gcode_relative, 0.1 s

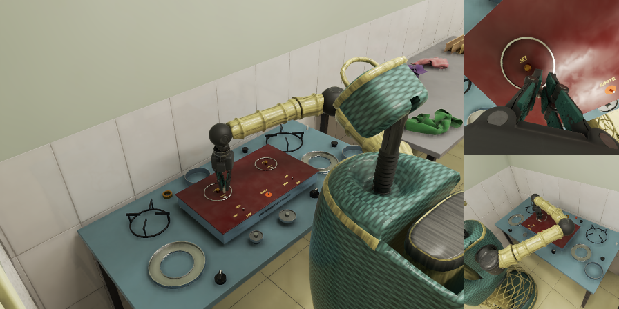R 687 39 133, 0 0 -100, -71 -70 0, 11. Base. Camera -328 694 1080, 68 -47 -56, -60 -80 -6

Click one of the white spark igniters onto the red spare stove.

G91 G1 X0.0 Y0.1 Z-2.0 A0.0 B0.0 C0.0 S0.0
